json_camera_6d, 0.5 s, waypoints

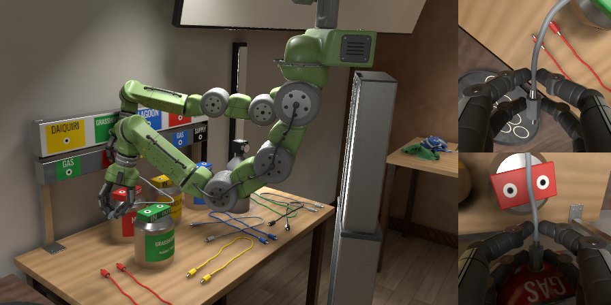R -402 30 1558, -21 98 8, -55 -4 -84, 3, tips 18 -7 147, 18 12 148, -18 15 147, -18 -13 146. L -338 172 1258, -27 93 23, 96 26 6, 3, tips 18 8 147, 18 -11 147, -18 -15 146, -18 13 146. Base. Camera 767, 4 -96 -28
{"right": {"position": [-0.402, 0.030, 1.558], "rotation": [0.811, 0.217, -0.543, -0.548, -0.044, -0.835], "gripper": 0.003, "thumb": [0.018, -0.007, 0.147], "index": [0.018, 0.012, 0.148], "middle": [-0.018, 0.015, 0.147], "ring": [-0.018, -0.013, 0.146]}, "left": {"position": [-0.338, 0.172, 1.258], "rotation": [0.004, -0.241, 0.970, 0.964, 0.261, 0.061], "gripper": 0.003, "thumb": [0.018, 0.008, 0.147], "index": [0.018, -0.011, 0.147], "middle": [-0.018, -0.015, 0.146], "ring": [-0.018, 0.013, 0.146]}, "base": [0.000, 0.000, 0.000]}

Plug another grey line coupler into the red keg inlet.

{"right": {"position": [-0.401, 0.030, 1.558], "rotation": [0.810, 0.221, -0.543, -0.548, -0.045, -0.835], "gripper": 0.026, "thumb": [0.018, -0.020, 0.147], "index": [0.018, 0.021, 0.146], "middle": [-0.018, 0.021, 0.146], "ring": [-0.018, -0.022, 0.147]}, "left": {"position": [-0.337, 0.172, 1.258], "rotation": [0.003, -0.241, 0.970, 0.963, 0.262, 0.062], "gripper": 0.000, "thumb": [0.018, -0.010, 0.138], "index": [0.018, 0.015, 0.134], "middle": [-0.018, 0.008, 0.136], "ring": [-0.018, -0.010, 0.136]}, "base": [0.000, 0.000, 0.000]}
